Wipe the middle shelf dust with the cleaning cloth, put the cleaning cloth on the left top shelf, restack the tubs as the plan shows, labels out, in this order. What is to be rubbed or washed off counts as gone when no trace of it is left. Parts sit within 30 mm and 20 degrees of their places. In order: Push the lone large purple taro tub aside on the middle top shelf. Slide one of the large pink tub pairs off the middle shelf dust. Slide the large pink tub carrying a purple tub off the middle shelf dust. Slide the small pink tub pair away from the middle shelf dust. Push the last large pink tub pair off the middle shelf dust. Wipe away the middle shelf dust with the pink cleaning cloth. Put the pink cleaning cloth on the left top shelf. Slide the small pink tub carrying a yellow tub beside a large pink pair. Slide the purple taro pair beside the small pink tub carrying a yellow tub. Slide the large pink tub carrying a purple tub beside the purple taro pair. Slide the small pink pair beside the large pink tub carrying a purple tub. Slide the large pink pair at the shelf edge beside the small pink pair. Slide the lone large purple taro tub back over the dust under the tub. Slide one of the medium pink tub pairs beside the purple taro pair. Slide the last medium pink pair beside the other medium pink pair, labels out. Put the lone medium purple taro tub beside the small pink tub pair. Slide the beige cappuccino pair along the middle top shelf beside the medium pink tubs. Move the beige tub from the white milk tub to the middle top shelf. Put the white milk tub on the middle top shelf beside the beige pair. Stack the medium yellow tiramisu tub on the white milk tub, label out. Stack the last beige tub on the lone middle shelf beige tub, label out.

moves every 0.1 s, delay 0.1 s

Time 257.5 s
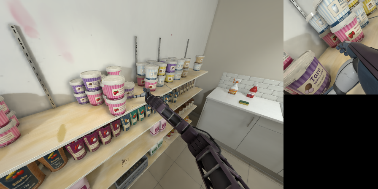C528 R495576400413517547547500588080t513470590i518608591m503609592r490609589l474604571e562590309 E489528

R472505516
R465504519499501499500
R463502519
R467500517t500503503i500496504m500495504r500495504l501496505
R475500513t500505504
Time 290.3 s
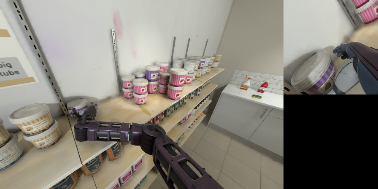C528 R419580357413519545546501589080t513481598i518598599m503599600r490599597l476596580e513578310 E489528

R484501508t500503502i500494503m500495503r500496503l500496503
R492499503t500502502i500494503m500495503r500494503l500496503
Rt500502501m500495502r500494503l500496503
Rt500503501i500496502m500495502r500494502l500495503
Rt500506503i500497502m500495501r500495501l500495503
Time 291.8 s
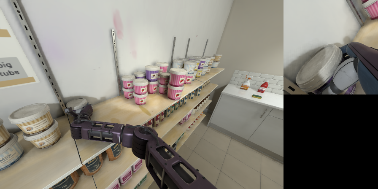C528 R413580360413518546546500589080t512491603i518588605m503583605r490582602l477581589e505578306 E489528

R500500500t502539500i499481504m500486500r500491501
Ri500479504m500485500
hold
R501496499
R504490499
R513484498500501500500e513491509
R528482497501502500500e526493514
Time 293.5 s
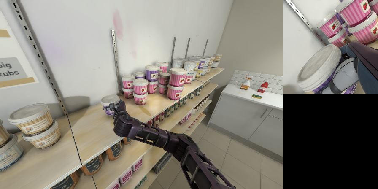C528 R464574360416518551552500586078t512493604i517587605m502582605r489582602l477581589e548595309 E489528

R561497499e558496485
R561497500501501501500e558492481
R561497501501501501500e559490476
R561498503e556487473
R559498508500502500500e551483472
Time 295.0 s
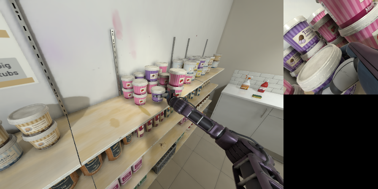C528 R529575396419517556557500582078t512494604i517587605m502582605r489582602l477581589e588582298 E489528

R484501525t502536500
R489500514
R493499505500501500500
hold
hold
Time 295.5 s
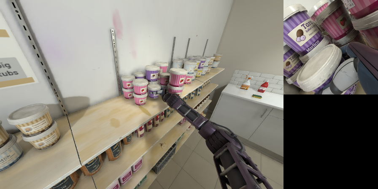C528 R524576409419517557558500582078t512493604i517586605m502582605r489581602l477581589e577581306 E489528

hold
hold
hold
R498503499
R498508499t502535501m502486500
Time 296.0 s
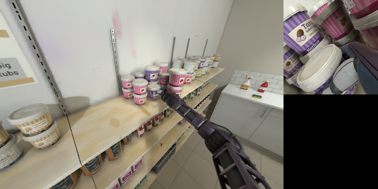C528 R524576409420517557558500582078t512493604i517586605m502582605r489581602l477581589e576582306 E489528

R498511499
R499510499t501527502i500488503m501489500r500494501
R499506499t500509502i500496501m500496500r500498500
Rt500499500i500501500m499501500r500501500l500501500
Rt500497500i500502499m499503500r500503500l500503499
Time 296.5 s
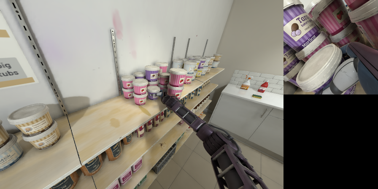C528 R524581409420517557558500582080t512492603i517588605m503583606r489582602l477581589e575584306 E489528

Rt500497499i500504498m500505500r500503500l500504498
Rt501492496i500507495m500512496r500513497l500509495
Rt501493496i500507495m501510497r500511497l500507496
hold
Rt501499499i501500500l500503498
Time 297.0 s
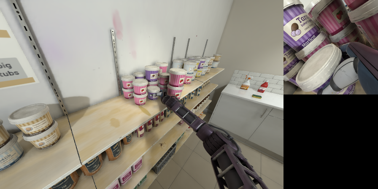C528 R524581410420517557558500582080t512481599i517596600m503594603r489594600l477589585e575584306 E489528

Rt500502501l500503498
R502499495t500502501
R507498490t500502501e512499494
R510497485500501499500e518499490
R511496482
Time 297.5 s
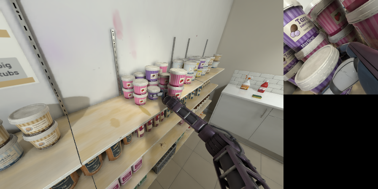C528 R526581408420517557558500581080t513483600i518595601m503595603r489595599l477593583e577584305 E489528

R508496480500502499500t500501500
R506495479500503499500
R504495478500503499500
R504494478500503499500
R501493474499504499500
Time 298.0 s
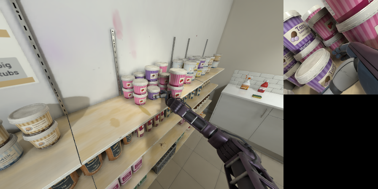C528 R530579399423519561562499579080t513484601i518594601m503595603r489595599l477593582e585585300 E489528

R498492466499505498500e516499487
R489493459499504498500t500496498i500504498m500504497r500504498l500503497
R476494456500502498500
R463497458m500503498
R453499460501498499500l499503498e486511506
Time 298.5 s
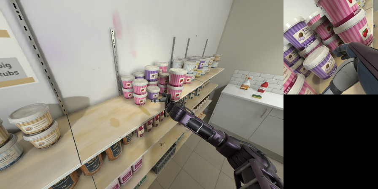C528 R525576382427521565566499575080t513481599i518598599m503598600r489598598l477593582e590587295 E489528

R447500463500497499500e480512511
R446500466500496499500e473512514
R444500470500495499500e467514516
R443501475500494500500e463512517
R440501482500493500500e459509518
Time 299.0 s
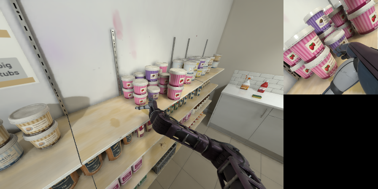C528 R501576365424522561562497578080t513481599i518598599m503599600r489599597l476596580e580593300 E489528

R439501490500492499500e456506517
R440502497499491499500e456503515
R444504501498492500500e459501513
R453504501498493500500
R464504501498494500500
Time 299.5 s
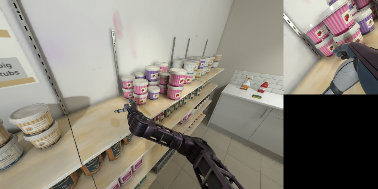C528 R474578362417523551552499585080t513481599i518598599m503599600r489599597l476596580e559596307 E489528

R477503500
hold
R497500499
hold
hold
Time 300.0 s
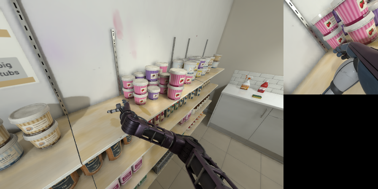C528 R466579362415524547548500588080t513481599i518598599m503599600r489599597l476596580e551596309 E489528

hold
B496505500
B488513500
B479523501
B471531501
R495497493 B464540501
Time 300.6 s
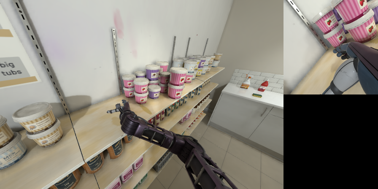C528 R465579361415524547548500588080t513481599i518598599m503599600r489599597l476596580e550596306 E489528

B459546501
B456549502
B454550502
B454550501
B456548501
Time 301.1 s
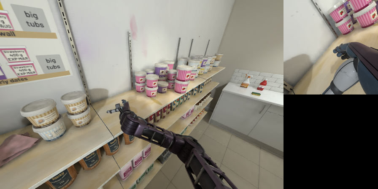C528 R466578362415524547548500588080t513481599i518598599m503599600r489599597l476596580e551596309 E489528

B460544501
B466538501
B473530501
B481521501
B489512500
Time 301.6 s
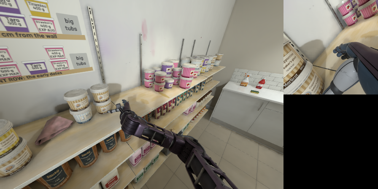C528 R466578362415524547548499587080t513481599i518598599m503599600r489599597l476596580e553596310 E489528

hold
hold
hold
hold
hold
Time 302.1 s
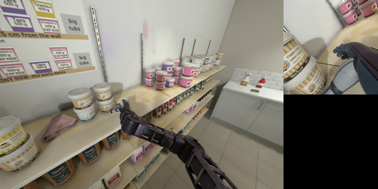C528 R466579362415524547548500587080t513481599i518598599m503599600r489599597l476596580e551596308 E489528

hold
R491500502
R483502508500499500500
R472503514
R466504517
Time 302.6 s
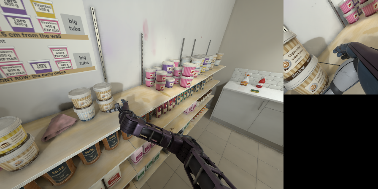C528 R463579364415524547548500588080t513481599i518598599m503599600r489599597l476596580e548596309 E489528

R465503517e468492504
R469502515t500505503i500494504m500495503r500494503l500495503
R477500511t500506503
R484500508i500492504m500495503r500494503l500496503
R492499504t500506503i500491504m500495503r500495503l500495504
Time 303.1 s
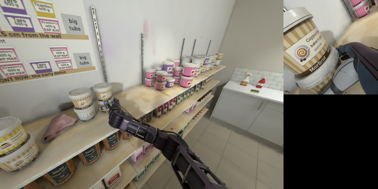C528 R449581372415524546547500588080t513484601i518595602m503595602r489595600l476592582e535593310 E489528

Rm500495502r500496502
Rt500504502i500498501m500495502r500495501
Rt500501500i500501499m500495500r500495500l500496502
Rm500495500r500495500l500497502
Rm500495500r500495500
